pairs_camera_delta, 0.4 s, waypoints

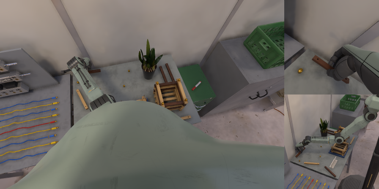R -417 -173 996, 0 44 90, -21 -88 43, 13, tips 21 43 148, 29 75 148, 4 75 147, -14 49 80. Base. Camera 878, 0 -44 -90

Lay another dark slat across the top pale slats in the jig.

position x=+131 y=+22 z=-65 rotation rx=-1.3 ry=+1.4 rz=+2.3 grip=-13 thumb thumb_x=+0 thumb_y=+16 thumb_z=-5 index index_x=-1 index_y=-7 index_z=-3 middle middle_x=+1 middle_y=-7 middle_z=-3 ring ring_x=+0 ring_y=+0 ring_z=+0 | base forward=+0 left=+0 turn_left=+0.0
